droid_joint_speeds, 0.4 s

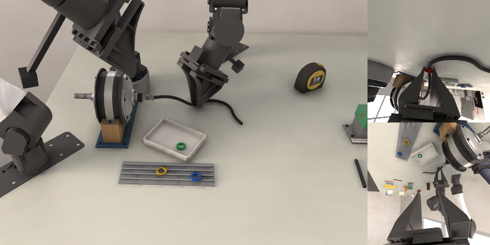R joints 36 -39 117 66 65 -39, 187 -149 204, 18 66 -73, -98 16 -10, 42. L joints 52 -12 143 23 62 -42, 176 61 15, -15 -58 -80, 98 -20 -4, 19. Camera 586 -431 491, -52 56 -65, 73 68 0

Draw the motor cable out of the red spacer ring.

[0.00, 0.00, 0.00, 0.00, 0.00, 0.00, 0.44, 0.38, 0.09, -0.38, 0.51, 0.70, 0.15, 0.88]
